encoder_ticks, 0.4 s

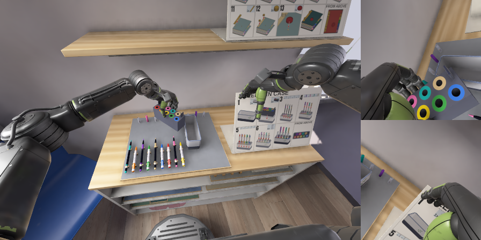R joints 96 78 -76 122 75 -79 45, 443 -320 275, 1 0 -100, 100 1 1, 96, tips 15 -12 123, 21 106 124, 4 106 125, -13 107 122, -28 104 102. L joints 82 21 -79 82 72 -60 14, 567 -19 168, 0 0 -100, -68 74 0, 50, tips 15 -15 124, 21 -80 126, 4 -80 126, -12 -80 122, -28 -76 109. Torso joints 395. Base. Camera 103 -12 585, 69 -9 -72, -13 -99 0
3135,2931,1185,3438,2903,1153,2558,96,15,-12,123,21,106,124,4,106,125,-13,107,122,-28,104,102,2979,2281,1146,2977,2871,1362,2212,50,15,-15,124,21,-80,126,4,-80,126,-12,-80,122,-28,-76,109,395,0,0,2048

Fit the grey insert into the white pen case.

3135,2931,1185,3439,2903,1153,2558,96,15,-12,123,21,106,124,4,106,125,-13,107,122,-28,104,102,2972,2220,1179,2908,2995,1347,1968,36,16,-36,121,21,-68,124,4,-72,124,-12,-76,122,-28,-76,109,395,0,0,2048
